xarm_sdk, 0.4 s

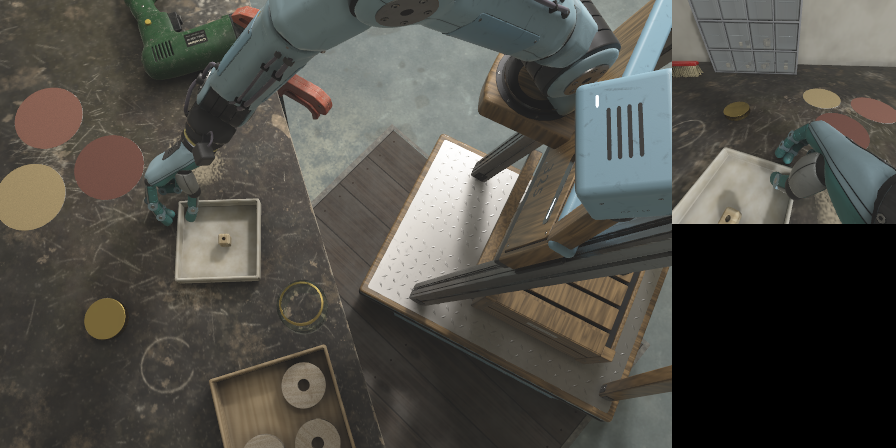R 676 417 31, -29 49 -82, 87 50 0, 20, tips 15 30 125, 24 65 125, 6 64 125, -10 40 66, -21 39 60. Camera 305 532 922, 14 -24 -96, -88 -47 -1
arm.set_servo_cartesian([675.8, 416.6, 31.4, -179.9, -34.8, 120.0])
arm.set_gripper_position(175)
arm.move_thumb(15.3, 29.6, 124.6)
arm.move_index(23.5, 64.7, 125.4)
arm.move_middle(5.9, 64.1, 125.4)
arm.move_ring(-9.9, 40.5, 65.9)
arm.move_little(-20.9, 38.8, 59.7)

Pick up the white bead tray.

arm.set_servo_cartesian([675.1, 418.0, 19.0, -180.0, -34.8, 120.0])
arm.set_gripper_position(50)
arm.move_thumb(15.4, 37.1, 124.6)
arm.move_index(23.6, 56.7, 125.5)
arm.move_middle(5.9, 56.1, 125.4)
arm.move_ring(-10.0, 40.9, 66.0)
arm.move_little(-20.6, 38.8, 59.7)
